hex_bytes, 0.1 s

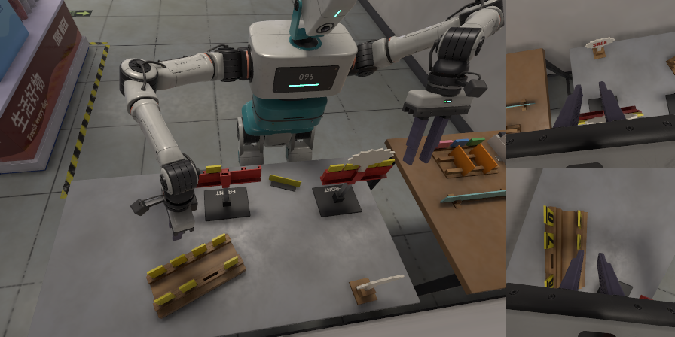R -176 708 258, -21 98 -8, -40 -1 92, 28. L 443 501 385, 6 91 -42, -99 0 -14, 35. Base. Camera 1676, 5 83 56, 100 -6 0

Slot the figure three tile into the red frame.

8AC78C8D681680C7BCC81800800800800800800BAF800800800
